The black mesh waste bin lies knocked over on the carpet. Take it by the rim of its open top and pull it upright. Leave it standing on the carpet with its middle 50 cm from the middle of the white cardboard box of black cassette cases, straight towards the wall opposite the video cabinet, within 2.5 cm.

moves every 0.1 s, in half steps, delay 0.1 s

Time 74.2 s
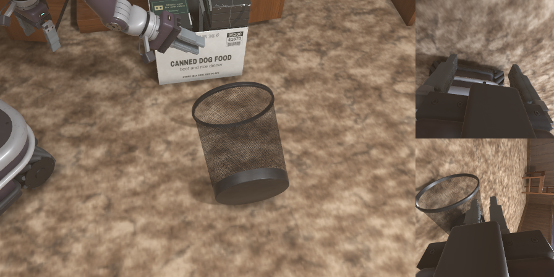C558 R500702447586551508551414499020e421614418 L388717465500600500582500443094e358597454

R499552499e497560497 L500552500e497556500
R499548499e497554500 L500550500e500552500
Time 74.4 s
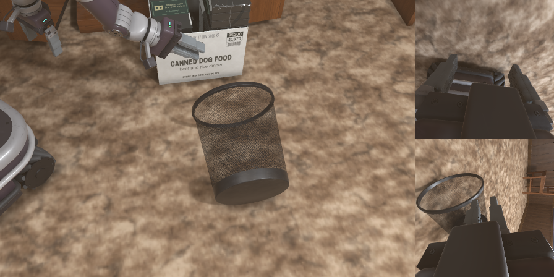C558 R500708447586551507551414499020e420621418 L388723465500600500582500443094e358603454

R497544500e497552500 L497546500e500550500
R499538501e499544501 L497540500e500544500
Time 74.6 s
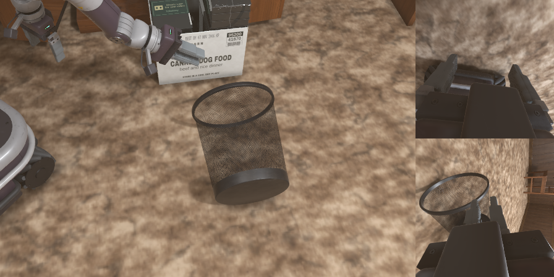C558 R500713447586551507551414499020e420626418 L388728465500600500582500443094e358608454

R499538499e500544500 L500540500e500542500
R500540500e500546500 L500540500e500544500
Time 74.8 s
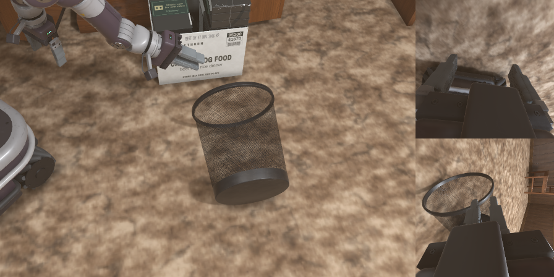C558 R500717447586551508551414499020e420630418 L388732465500600500582500443094e358613454

R499542499e500548500 L499542499e500546500
R499538499e501542501 L500540500e500542500
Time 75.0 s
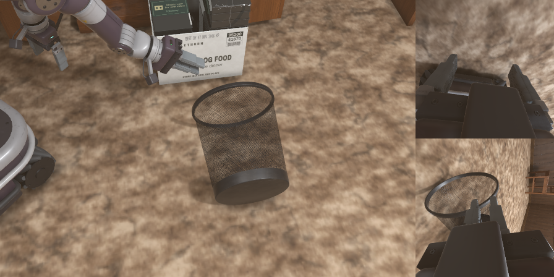C558 R500722447586551508551414499020e420635418 L388737465500600500582500443094e358617454

R499536499e501542501 L500540500e500542500
R500538500e500544500 L500538500e500542500
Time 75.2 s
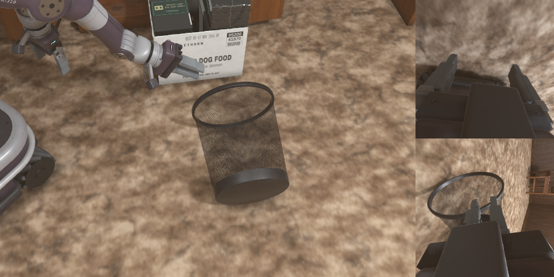C558 R500726447586551508551414499020e420639418 L388741465500600500582500443094e358622454

R499538501e499544501 L499538499e500542500
R499540499e499544501 L499540499e500542500
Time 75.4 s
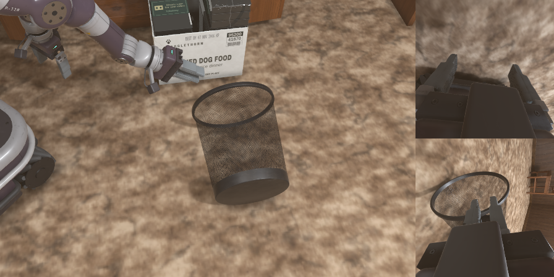C558 R500731447586551508551414499020e420644418 L388746465500600500582500443094e358626453

R499538499e500544500 L500540500e500544500
R499540499e500544500 L499540501e499544501
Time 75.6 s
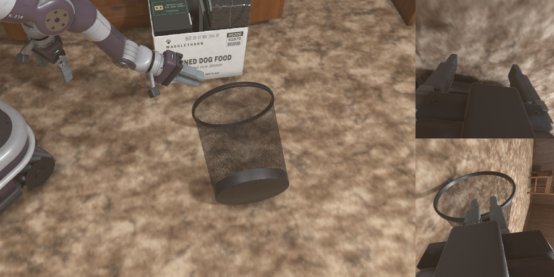C558 R500735447586551508551414499020e420648418 L388750465500600500582500443094e358631453

R500536500e499542501 L499540501e500542500
R499536499e501540501 L499538499e500540500
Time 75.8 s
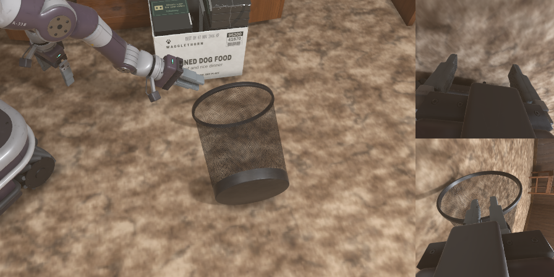C558 R500740447586551508551414499020e420653418 L387755465500600500582500443094e358635454

R500526500e503530503 L499528499e501530501
R500516500e504518504 L500516500e501518501
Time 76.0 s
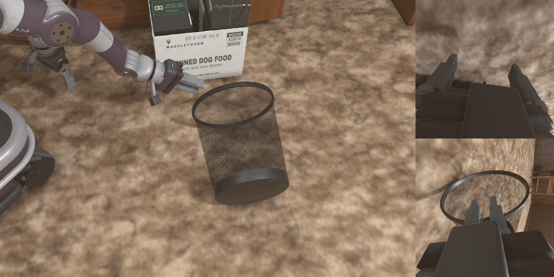C558 R500743447586551508551414500020e420656418 L387758465500600500582500443094e358638454

hold
hold
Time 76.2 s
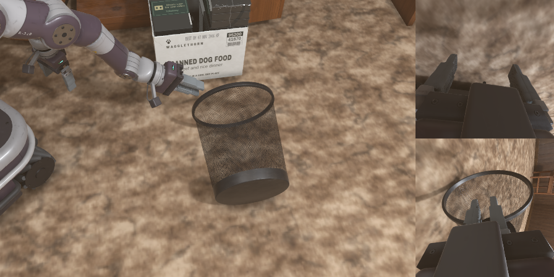C558 R500744447586551508551414499020e421656419 L387759465500600500582500443094e359639454

hold
hold
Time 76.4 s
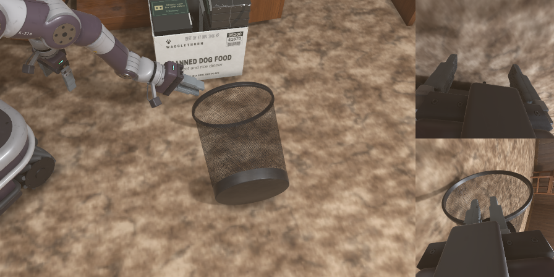C558 R500744447586551508551414499020e421656419 L387759465500600500582500443094e359639454

L500500500
R501500499
R511508494
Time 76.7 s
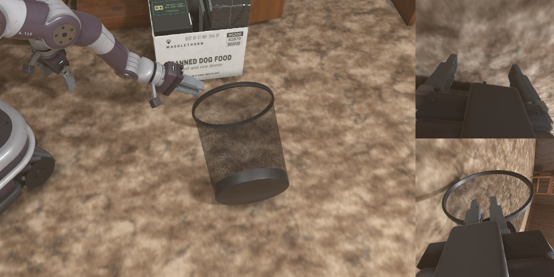C558 R500744447586551508551414499020e421657419 L387759465500600500582500443094e359639454

R522516485
R525520474500502500500
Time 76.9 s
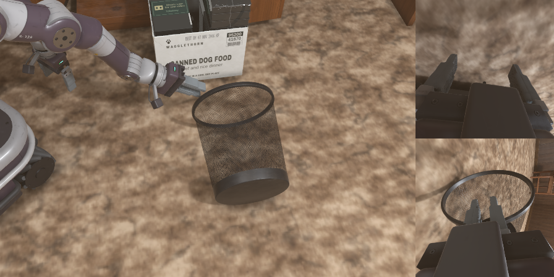C558 R503746446586551507551414499020e421660416 L387759465500600500582500443094e359639454

R512518464
R483510451500504497500
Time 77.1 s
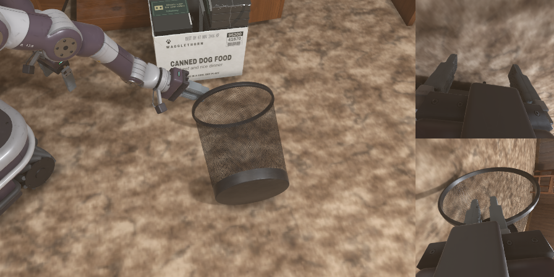C558 R504748442586551507551414499020e421663414 L387759465500600500582500443094e359639454

R454504440500506497500
R443502435500508500500
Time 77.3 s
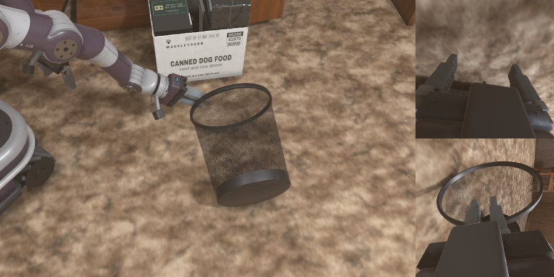C558 R500749436586550505550414498020e422659414 L387759465500600500582500443094e358639454

R446500432500508500500
R450500428500508500500
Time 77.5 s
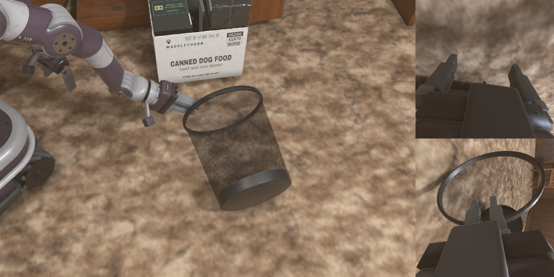C558 R494749430586550503551414497020e423656413 L387759465500600500582500443094e358639454

R454502426500508500500
R461500433500506500500
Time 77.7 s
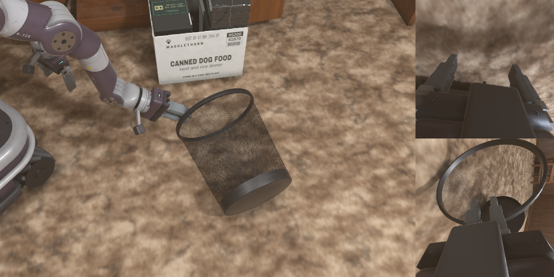C558 R489749422586551501551414495020e424654412 L388759465500600500582500443094e359639454

R470500441500506500500
R479498455
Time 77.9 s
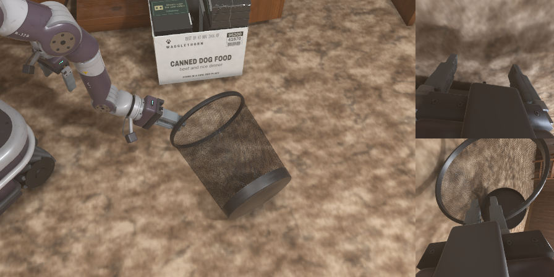C558 R486749416586551499551414494020e424653409 L387759465500600500582500443094e358639454

R482496469500504497500
R483484498501504490500
